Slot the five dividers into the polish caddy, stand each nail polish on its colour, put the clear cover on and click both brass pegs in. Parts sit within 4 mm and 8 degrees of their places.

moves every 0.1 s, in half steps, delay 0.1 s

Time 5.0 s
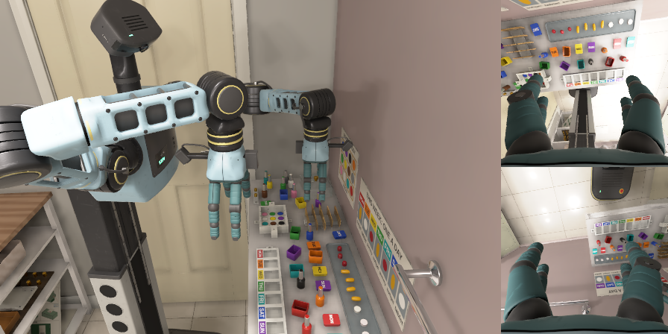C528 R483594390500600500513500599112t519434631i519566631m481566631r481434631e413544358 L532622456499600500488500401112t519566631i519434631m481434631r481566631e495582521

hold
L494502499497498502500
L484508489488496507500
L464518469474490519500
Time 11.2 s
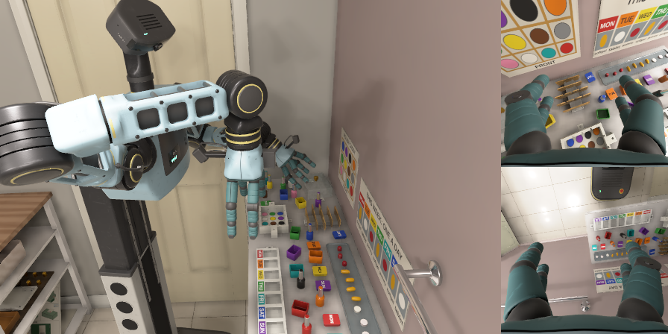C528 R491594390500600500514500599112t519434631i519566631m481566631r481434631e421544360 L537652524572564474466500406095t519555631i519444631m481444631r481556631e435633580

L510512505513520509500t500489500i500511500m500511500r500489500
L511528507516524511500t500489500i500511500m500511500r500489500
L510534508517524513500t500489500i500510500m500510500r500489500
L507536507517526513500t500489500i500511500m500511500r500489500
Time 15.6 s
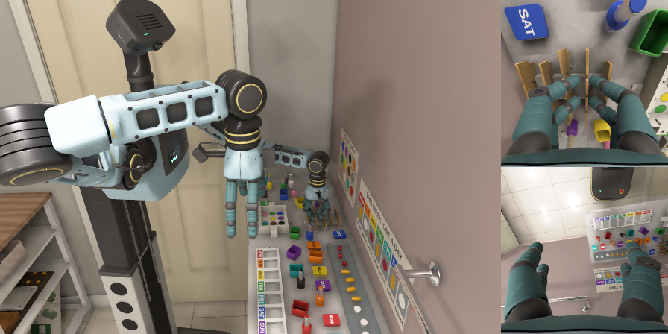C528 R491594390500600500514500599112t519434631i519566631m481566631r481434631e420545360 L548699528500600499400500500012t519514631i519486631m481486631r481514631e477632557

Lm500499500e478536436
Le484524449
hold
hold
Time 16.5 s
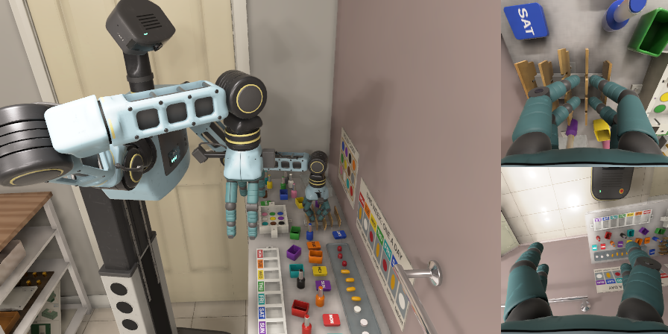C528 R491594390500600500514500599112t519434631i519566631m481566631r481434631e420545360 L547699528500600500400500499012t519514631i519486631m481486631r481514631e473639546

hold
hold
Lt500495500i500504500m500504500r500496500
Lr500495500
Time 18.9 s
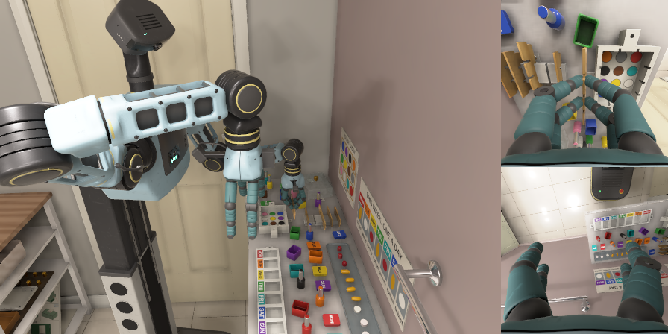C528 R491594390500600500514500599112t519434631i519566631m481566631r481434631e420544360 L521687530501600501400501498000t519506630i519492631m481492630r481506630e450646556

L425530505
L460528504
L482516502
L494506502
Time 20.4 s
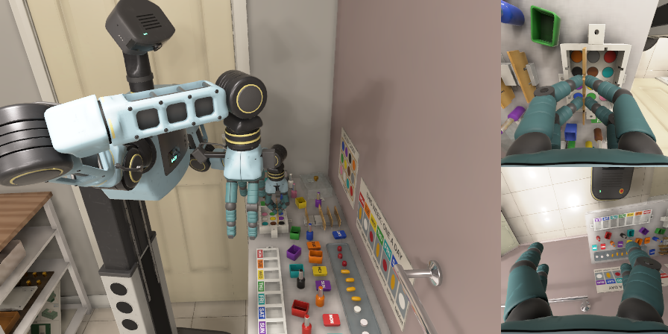C528 R491594390500600500514500599112t519434631i519566631m481566631r481434631e421544360 L511691530502600501400502498000t519506630i519492631m481492630r481506630e440647558

L495498503500500486500
hold
hold
L498500501
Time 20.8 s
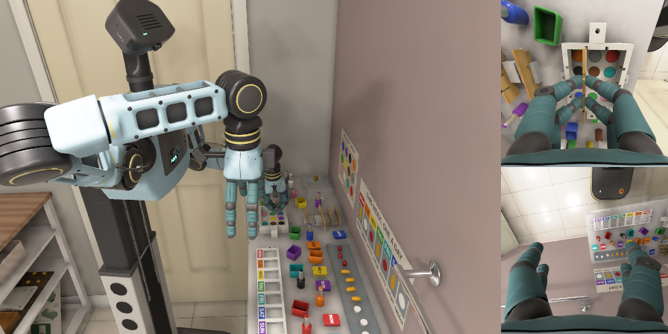C528 R491594390500600500514500599112t519434631i519566631m481566631r481434631e421544360 L511691531508600501400508498000t519506630i519492631m481492630r481506630e437646559

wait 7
Lt500487493m500522487
hold
hold
L498510501
L498520501
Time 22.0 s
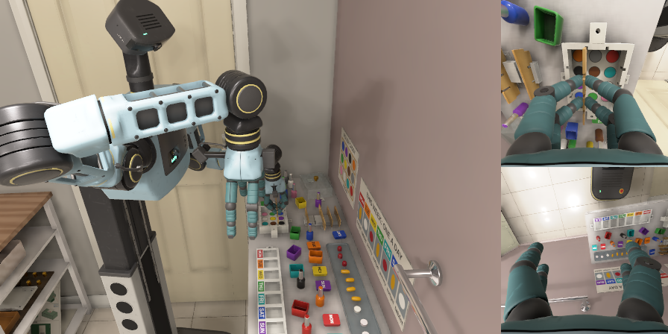C528 R491594390500600500514500599112t519434631i519566631m481566631r481434631e421544360 L511691530508600501400508498000t519506630i519492631m481492630r481506630e436646559

L498528501
L498528501
L498520501
hold
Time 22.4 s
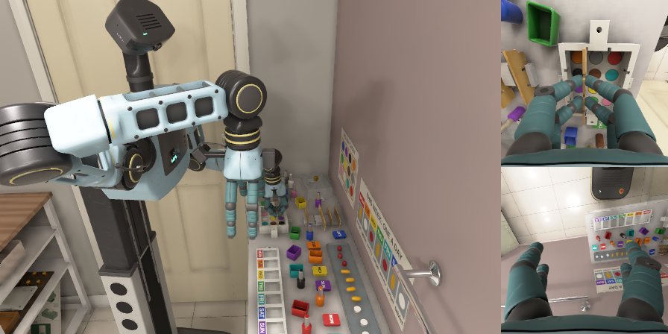C528 R491594390500600500514500599112t519434631i519566631m481566631r481434631e421544360 L511696531508600501400508498000t519506630i519492631m481492630r481506630e436646559

hold
hold
L498508501
L498514501
L498514501
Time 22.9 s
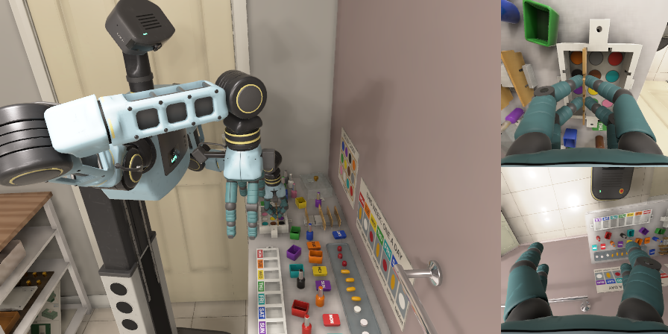C528 R491594390500600500514500599112t519434631i519566631m481566631r481434631e421544360 L511697531508600501400508498000t519506630i519492631m481492630r481506630e436646559

hold
hold
hold
hold
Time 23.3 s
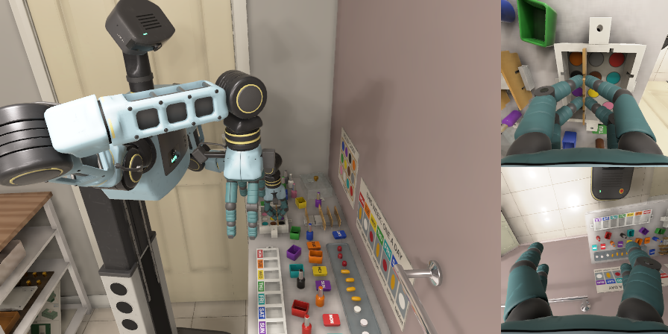C528 R491594390500600500514500599112t519434631i519566631m481566631r481434631e421544360 L511699531508600501400508498000t519506630i519492631m481492630r481506630e435647559

Lt500493497i500512494m500512494r500489494
Lt500501500i500501500m500501500r500501500
Lt500502500i500498500m500498500r500502500
Lt500504500i500496500m500496500r500504500
Lt500504500i500495500m500495500r500504500
Lt500503500r500503500
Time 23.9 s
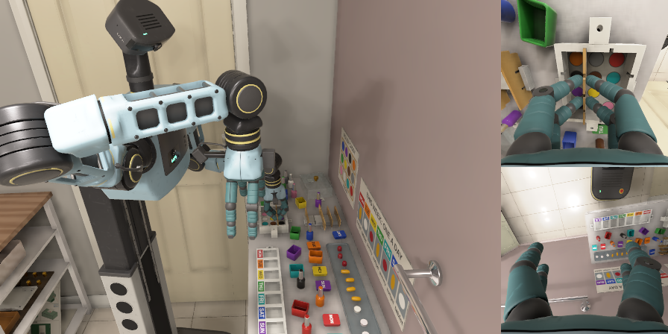C528 R491594390500600500514500599112t519434631i519566631m481566631r481434631e421544360 L511699531508600501400508498003t519509631i519490631m481490631r481509631e435647559

Lt500503500m500498500r500503500
Lm500499500
L498486501r500502500
L498466501m500499500
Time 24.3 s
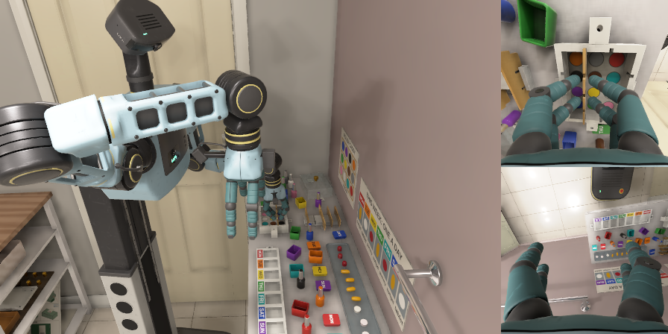C528 R491594390500600500514500599112t519434631i519566631m481566631r481434631e421544360 L511699531508600501400508498011t519513631i519486631m481487631r481513631e435647559

L523452500
L567456498501500497500
L610468495500500496500t500501500
L637480492498502494500
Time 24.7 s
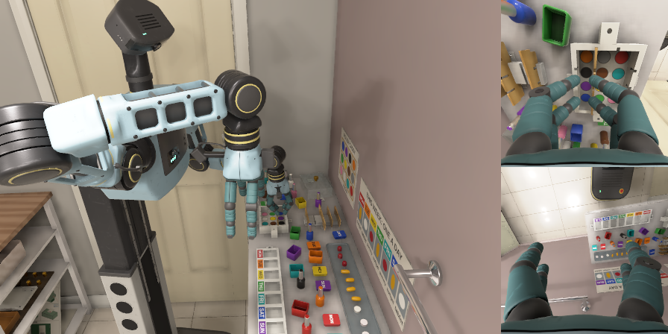C528 R490594390500600500514500599112t519434631i519566631m481566631r481434631e421544360 L519692530509600501400509498011t519514631i519486631m481486631r481514631e444647557

L644488492498502494500
L647492493500500493500
L633502494500500493500
L612520494500500493500
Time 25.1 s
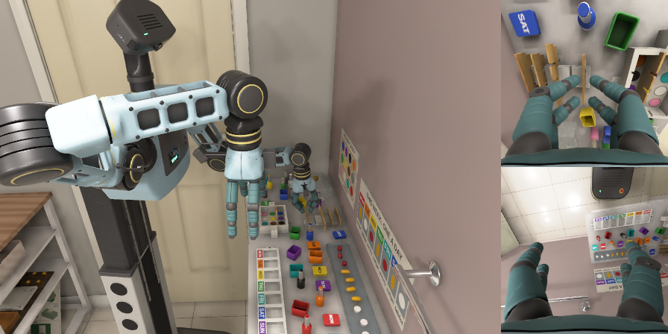C528 R491594390500600500514500599112t519434631i519566631m481566631r481434631e421544360 L541691529511599500401511499012t519514631i519486631m481486631r481514631e460644552

L579536498
L544548498
L517542501500500496500
L503528501
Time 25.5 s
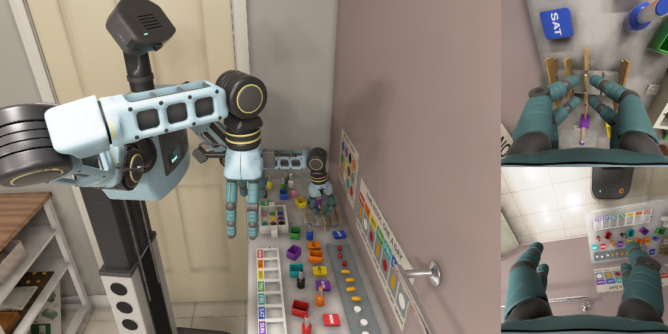C528 R491594390500600500514500599112t519434631i519566631m481566631r481434631e420545359 L554696528513599501401513499012t519514631i519486631m481486631r481514631e472640547

hold
hold
hold
hold
Lt500496500i500505500m500504500r500495500
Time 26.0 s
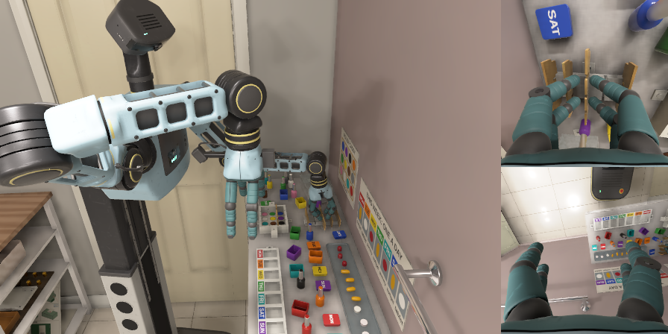C528 R491594390500600500514500599112t519434631i519566631m481566631r481434631e420545360 L554699528514599500401514499012t519514631i519486631m481486631r481514631e472640546

hold
Li500505500m500504500
Lt500496500i500505500m500504500r500495500
Lt500496500i500505500m500504500r500495500
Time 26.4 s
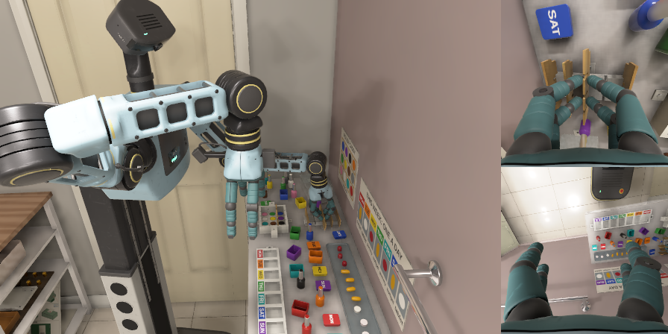C528 R491594390500600500514500599112t519434631i519566631m481566631r481434631e420545360 L554699528514599500401514499004t519511631i519491631m481490631r481510631e472640546

Li500501500m500504501r500500499
Lt500499500i500503499m500501500r500498499
Lt500494497i500512494m500510495r500489495
Lt500489494i500521489m500518490r500480490
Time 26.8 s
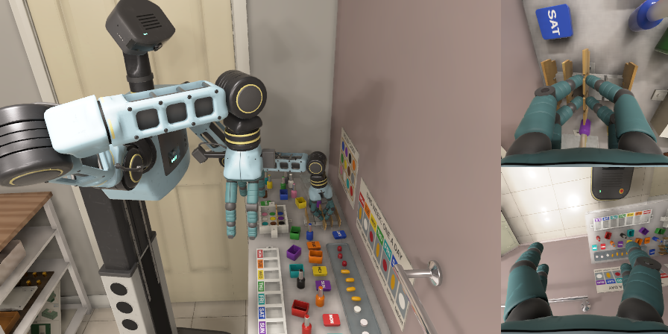C528 R491594390500600500514500599112t519434631i519566631m481566631r481434631e420545360 L554699528514599500401514499000t519508631i519492632m481492631r481509631e472640546

Lt500485492i500525485m500522486r500475486
L498488501t500486493i500524486m500521488
L498470501r500477487
L498446501
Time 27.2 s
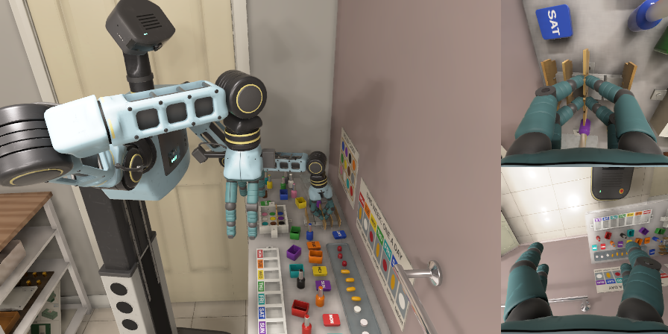C528 R491594390500600500514500599112t519434631i519566631m481566631r481434631e420545360 L554697528514599500401514499000t519507630i519493631m481493630r481507631e472640546

L496428500
L471430502499500503500
L429448504
L390474505500500507500
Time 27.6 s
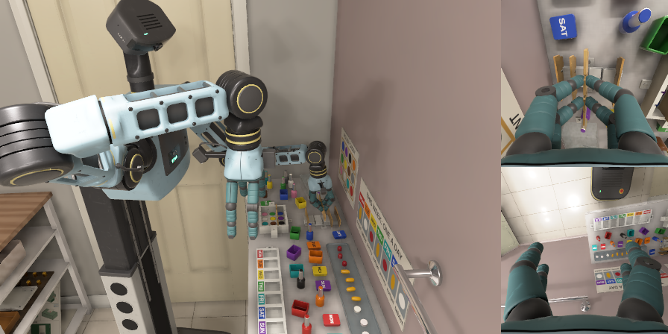C528 R491594390500600500514500599112t519434631i519566631m481566631r481434631e420545360 L550687528514599500401514499000t519507630i519494631m481493630r481507631e469641549

L365492507501502509500
L356504508501502509500
L353510507499500510500
L355512506499500510500
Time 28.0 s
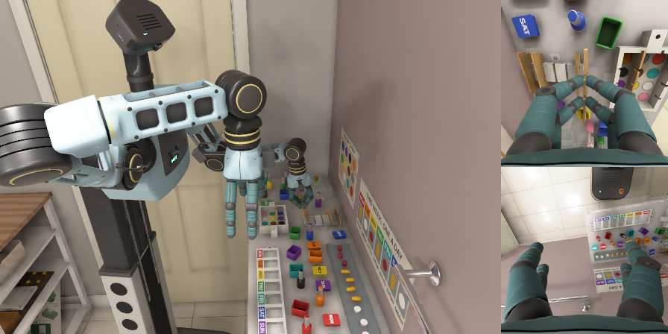C528 R491594390500600500514500599112t519434631i519566631m481566631r481434631e420545359 L531686529511599500401511500000t519507630i519494631m481493630r481507631e457645554

L355512506500500512500
L371518505
L403528504500500507500
L438530503
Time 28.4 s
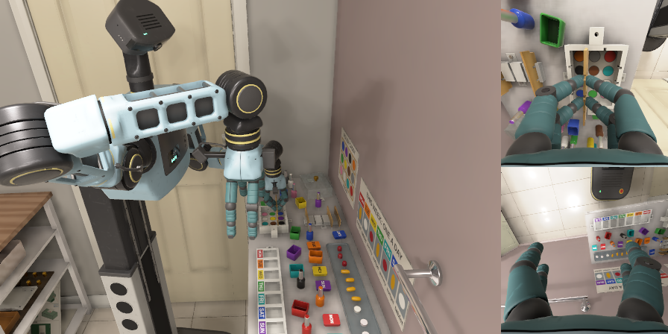C528 R491594390500600500514500599112t519434631i519566631m481566631r481434631e421544360 L509688530507600501400507499000t519507630i519494631m481493630r481507631e438646559

L469522503500500504500
hold
hold
hold
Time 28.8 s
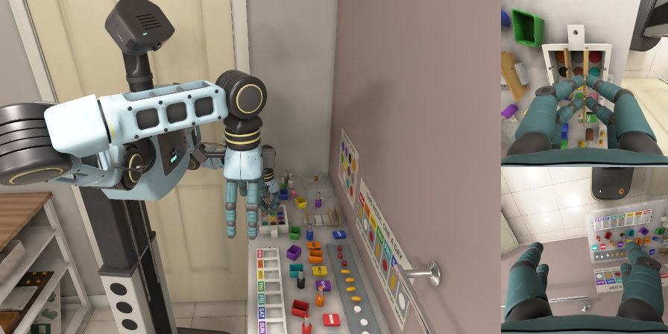C528 R491594390500600500514500599112t519434631i519566631m481566631r481434631e421544360 L503691530505600501400505499000t519507630i519494631m481493630r481507631e431646560

hold
hold
L498500501
hold
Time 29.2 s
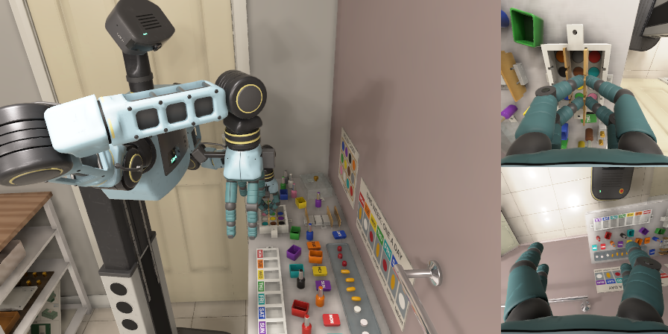C528 R491594390500600500514500599112t519434631i519566631m481566631r481434631e421544360 L503691530504600501400504499000t519507630i519494631m481493630r481507631e431646560

hold
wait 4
L498500501500498496500
L497500502500498493500
L496500500499498491500
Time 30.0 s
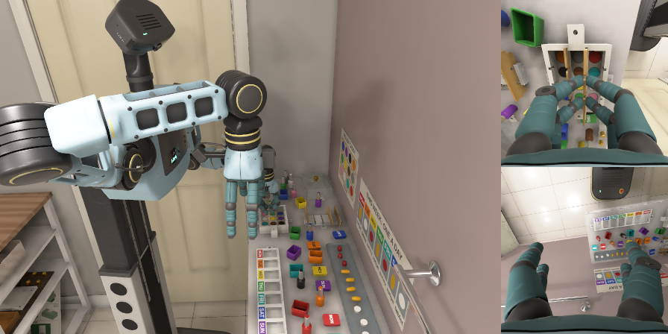C528 R491594390500600500514500599112t519434631i519566631m481566631r481434631e421544360 L503691530506600501400506499000t519507630i519494631m481493630r481507631e431646560

L496498500501498490500
L497498502500498493500
hold
L498500501
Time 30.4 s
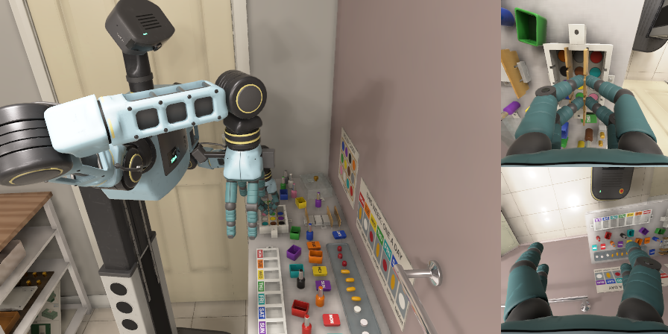C528 R491594390500600500514500599112t519434631i519566631m481566631r481434631e421544360 L503691530510599501401510498000t519507630i519494631m481493630r481507631e428645561

hold
hold
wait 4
L498510501
L498520501
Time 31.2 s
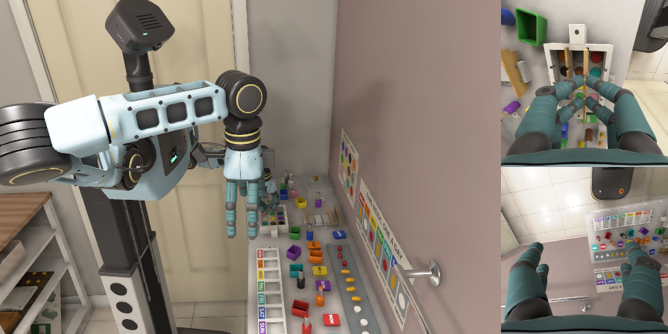C528 R491594390500600500514500599112t519434631i519566631m481566631r481434631e421544360 L503692530510599501401511498000t519507630i519494631m481493630r481507631e428645561

L498528501
L498528501
L498522501
hold
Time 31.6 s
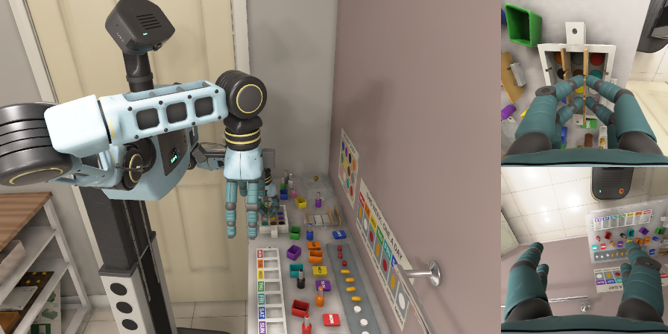C528 R491594390500600500514500599112t519434631i519566631m481566631r481434631e421544360 L503696530510599501401510498000t519507630i519494631m481493630r481507631e428645561

hold
L498504501
hold
hold
L498512501
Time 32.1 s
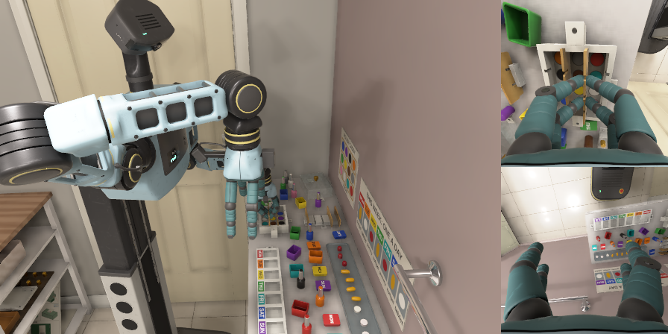C528 R491594390500600500514500599112t519434631i519566631m481566631r481434631e421544360 L503696530511599500401511498000t519507630i519494631m481493630r481507631e427645561

L498518501
L498518501i500522487m500521487
hold
hold
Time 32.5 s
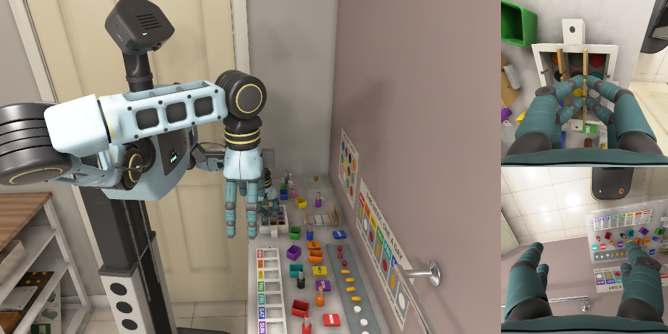C528 R491594390500600500514500599112t519434631i519566631m481566631r481434631e421544360 L503699530510599501401510498000t519507630i519494631m481493630r481507631e427645560

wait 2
Lt500490495i500518490m500516491r500483491
Lt500497498i500506497m500506497r500494497
Lt500501500i500499500m500499500r500501500
Lt500503500i500497500m500497500r500503500
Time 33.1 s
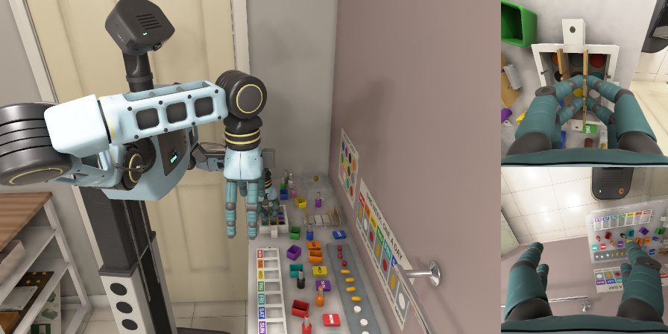C528 R491594390500600500514500599112t519434631i519566631m481566631r481434631e421544360 L503699530510599501401510498000t519508630i519493631m481492630r481508631e427645560

Lt500504500i500496500m500496500r500504500
hold
Lt500501500i500496500r500503500
Lt500501501m500498500
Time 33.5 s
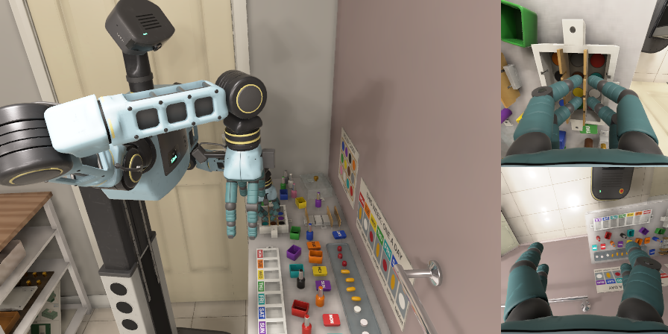C528 R491594390500600500514500599112t519434631i519566631m481566631r481434631e421544360 L503699530510599501401510498007t519512630i519489631m481489630r481512631e427645560

L498496501t500502501i500497500m500498500r500502500
L498478501m500498501
L503456501
L525438498
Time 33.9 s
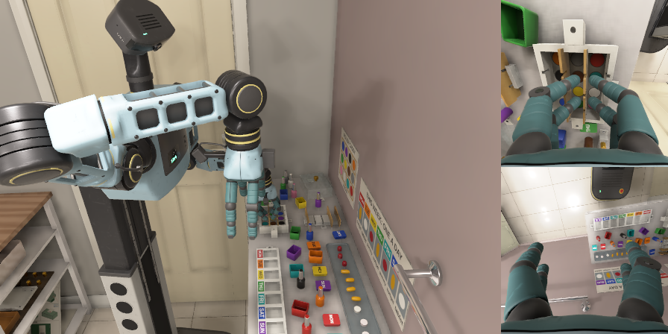C528 R491594390500600500514500599112t519434631i519566631m481566631r481434631e421544360 L503697530510599501401510498011t519514631i519486631m481487631r481514631e427645561

L553436495500500504500
L590456489500502507500
L618484485499502510500
L634502484497502511500
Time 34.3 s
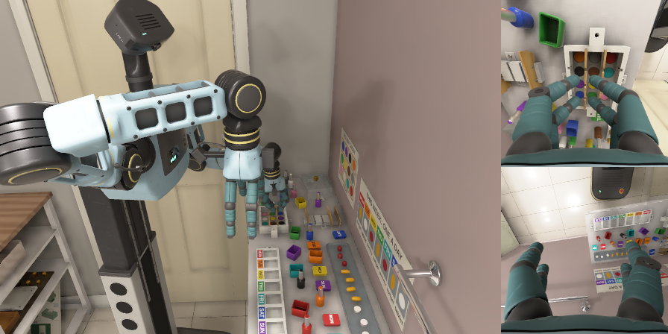C528 R490594390500600500514500599112t519434631i519566631m481566631r481434631e421544360 L513688529508600501400508498012t519514631i519486631m481486631r481514631e437646559

L637512485497502511500
L619524487498502508500
L594538488499502506500
L556548495
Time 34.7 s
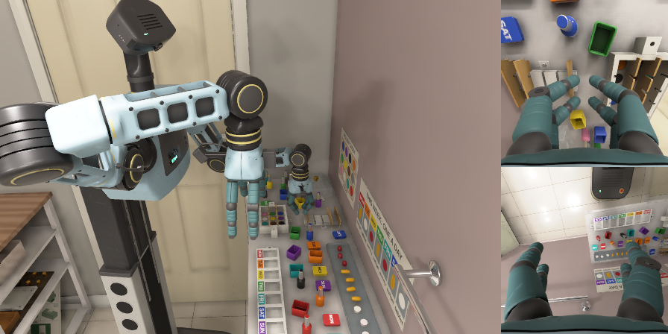C528 R491594390500600500514500599112t519434631i519566631m481566631r481434631e420544360 L535691526501600500400501499012t519514631i519486631m481486631r481514631e460645551

L527548497500500500500
L507536500
hold
hold
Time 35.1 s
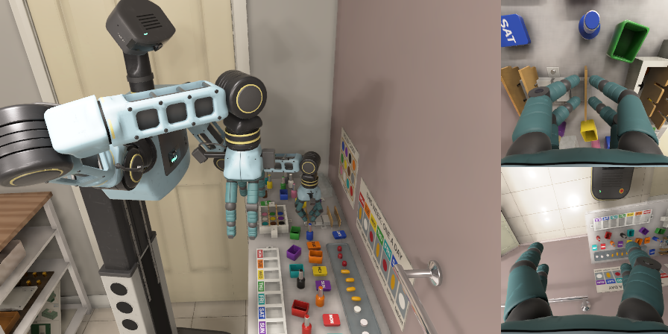C528 R491594390500600500514500599112t519434631i519566631m481566631r481434631e420545359 L540698525499600500400499499012t519514631i519486631m481486631r481514631e467643547

hold
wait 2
Lt500496500i500505500m500506500r500496500
hold
Lt500495500i500505500m500506500r500496500
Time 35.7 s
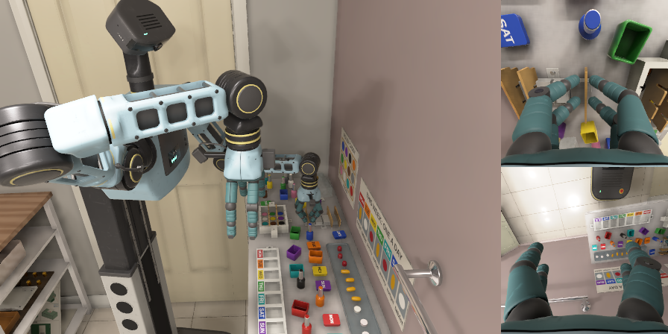C528 R491594390500600500514500599112t519434631i519566631m481566631r481434631e420544360 L540699525500600500400500499011t519513631i519486631m481487631r481513631e466643547

Lt500495500i500505500m500506500r500495500
Lt500495500i500505500
Lt500499500i500501500m500502499r500499500
Lt500494497i500510495m500511494r500491495
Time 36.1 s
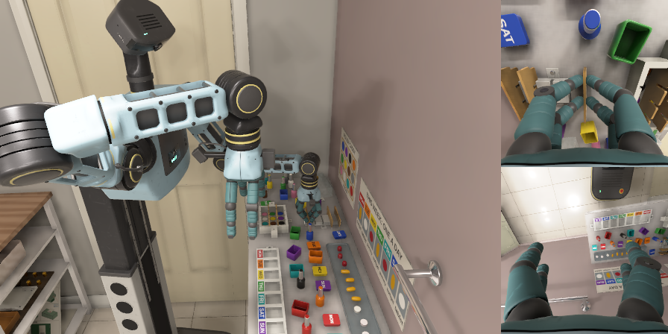C528 R491594390500600500514500599112t519434631i519566631m481566631r481434631e420544360 L540699525500600500400500499001t519508632i519491632m481492632r481509632e466643547

Lt500489494i500518490m500519489r500482491
Lt500485492i500523486m500524486r500477487
hold
L498488501
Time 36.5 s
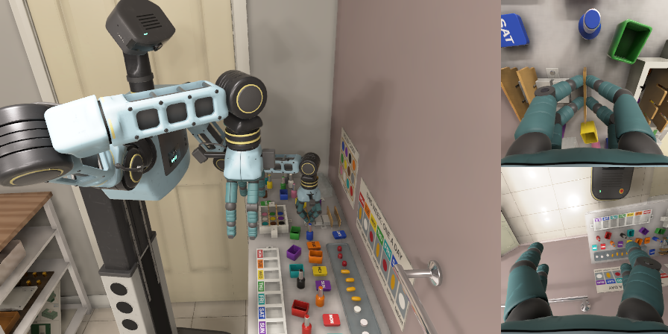C528 R491594390500600500514500599112t519434631i519566631m481566631r481434631e420544360 L540699525500600500400500499000t519507631i519493631m481494631r481508631e466643547

L498470501
L497450502500498500500
L497434502500494500500
L492436505500484500500
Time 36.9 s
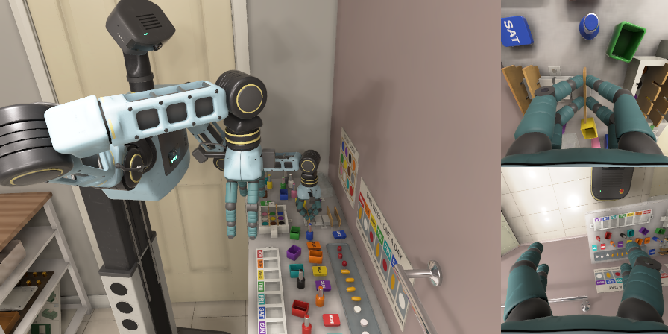C528 R491594390500600500514500599112t519434631i519566631m481566631r481434631e420544360 L540694525500600500400500499000t519507630i519493631m481494631r481508631e467642548

L482450509500470500500
L471470514500460500500
L465484515500452500500
L465492515500450500500
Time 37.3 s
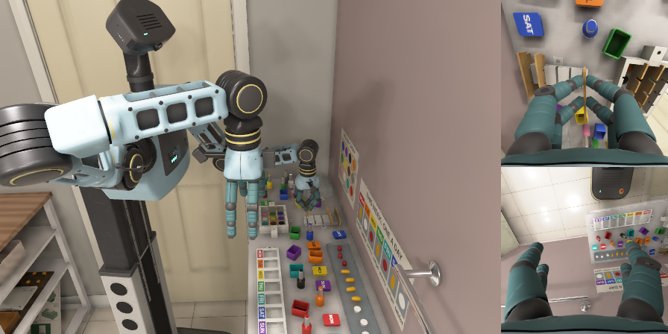C528 R491594390500600500514500599112t519434631i519566631m481566631r481434631e420544360 L538686526500600500401500485000t519507630i519493631m481494631r481508631e465643548

L465498515500448500500
L467500516500450500500
L469500515500450500500
L469500515500450500500
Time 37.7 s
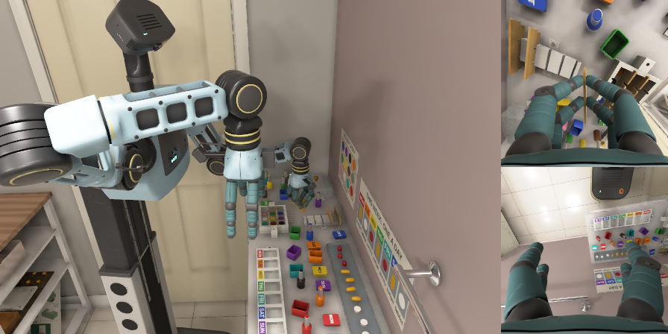C528 R491594390500600500514500599112t519434631i519566631m481566631r481434631e420544360 L532685529501600500410500457000t519507630i519493631m481494631r481508631e459646547

L470500516500448500500
L470500516500448500500
L468500517500450500500
L467500519501450502500
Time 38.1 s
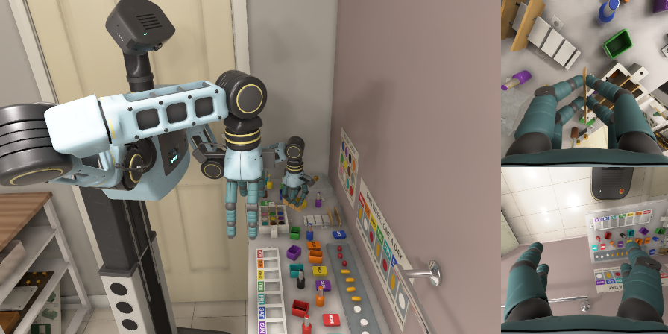C528 R491594390500600500514500599112t519434631i519566631m481566631r481434631e420544360 L527685531501600500426500433000t519507630i519493631m481494631r481508631e454648544

L468498517500450500500
L467498519500450500500
L467500519500450500500
L464500518500450500500
